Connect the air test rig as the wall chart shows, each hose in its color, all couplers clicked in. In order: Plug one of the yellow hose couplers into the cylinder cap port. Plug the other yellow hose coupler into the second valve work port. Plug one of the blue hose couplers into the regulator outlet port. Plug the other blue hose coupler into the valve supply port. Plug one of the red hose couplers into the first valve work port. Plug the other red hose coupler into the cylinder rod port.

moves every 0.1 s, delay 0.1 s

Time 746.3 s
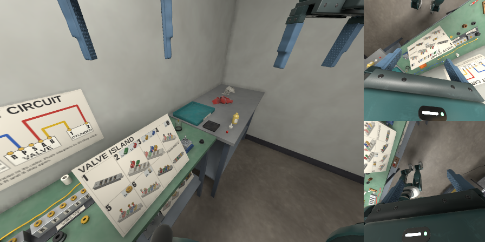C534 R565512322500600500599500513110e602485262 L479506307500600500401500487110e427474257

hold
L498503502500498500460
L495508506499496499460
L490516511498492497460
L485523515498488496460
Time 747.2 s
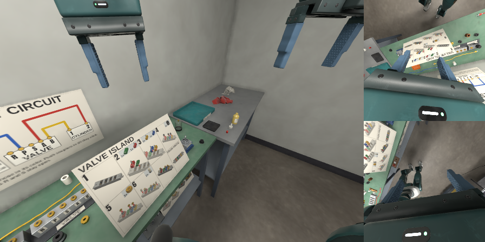C534 R565512322500600500599500513110e602485262 L469521317509600497408507462066e416480263

L473542528498480493500e473525515
L473542528497480493500
L474542528497481494500e477527513
L473542528498480494500e478529513
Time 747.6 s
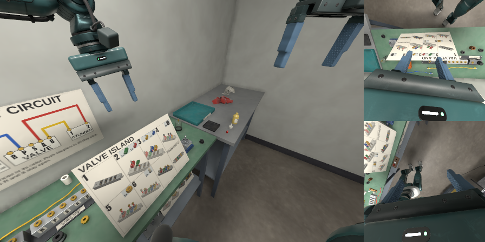C534 R565512322500600500599500513110e602485262 L457540329521598497425514436061e405490269

L473542528498480493500e477533512
L473543528498480493500e479533510
L474544526498478493500e481532507
L474545523498477492500e481533504
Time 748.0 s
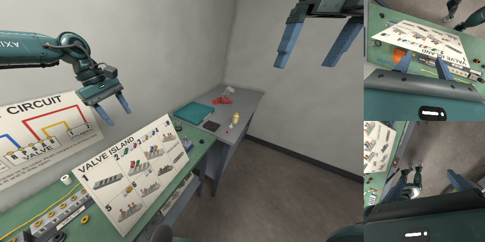C534 R565512322500600500599500513110e602485262 L445559342531595501450518415061e395505274

L475546521499475491500
L475548520499474491500
L475548519499474491500e485531499
L474548518499473491500e486532498
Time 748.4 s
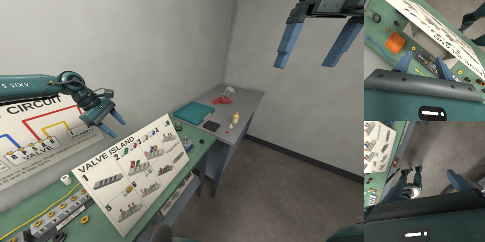C534 R565512322500600500599500513110e602485262 L434580352541590512487519403061e387518275

L474549518499473491500
L474549518499473491500
L474549518498473491500
L473548519499473490500
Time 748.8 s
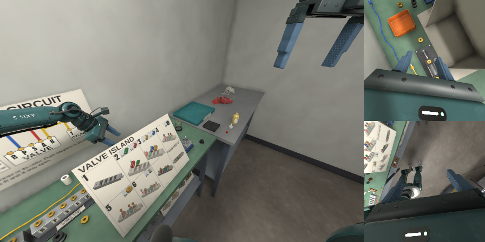C534 R565512322500600500599500513110e602485262 L422603360545585528530515406061e383532275

L474547518499473491500
L476544517499475492500
L481537514499479492500
L486529511500483494500
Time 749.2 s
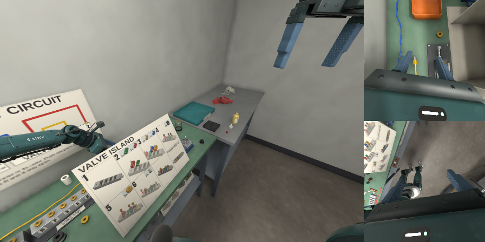C534 R565512322500600500599500513110e602485262 L409626368542579545569505428061e384550277

L492518508500489496500
L496510504500493498500
L498504502
hold
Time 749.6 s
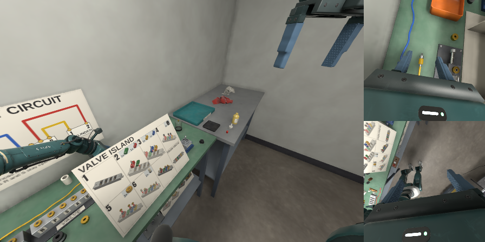C534 R565512322500600500599500513110e602485262 L405633371539577551580500439061e385554278

hold
hold
hold
L500502500500500499466
L500505500
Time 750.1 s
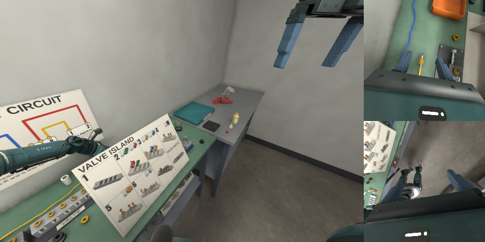C534 R565512322500600500599500513110e602485262 L405633371539577551580500440060e385554278

L499510500
L499514500
L499517500500501500500
L499518500
